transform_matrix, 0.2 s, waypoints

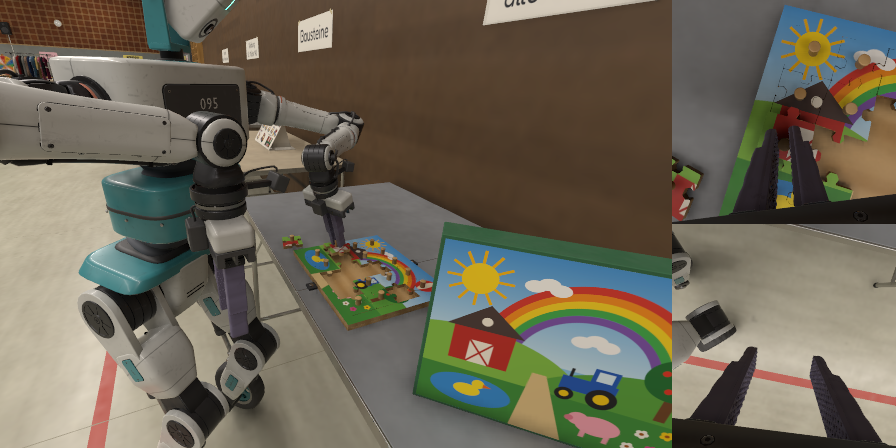R 354 -223 128, 0 0 -100, 79 -62 0, 58. L 346 227 48, 10 32 -94, 95 -30 0, 12. Base. Camera 639 -542 458, -33 85 -40, 92 38 4
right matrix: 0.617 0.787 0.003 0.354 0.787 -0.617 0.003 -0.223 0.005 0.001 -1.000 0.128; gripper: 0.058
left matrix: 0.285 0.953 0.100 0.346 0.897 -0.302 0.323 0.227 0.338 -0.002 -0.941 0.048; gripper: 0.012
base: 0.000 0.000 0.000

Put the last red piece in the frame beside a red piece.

right matrix: 0.617 0.787 0.003 0.354 0.787 -0.617 0.003 -0.223 0.005 0.000 -1.000 0.128
left matrix: 0.285 0.953 0.101 0.346 0.897 -0.303 0.322 0.227 0.338 -0.001 -0.941 0.046; gripper: 0.000
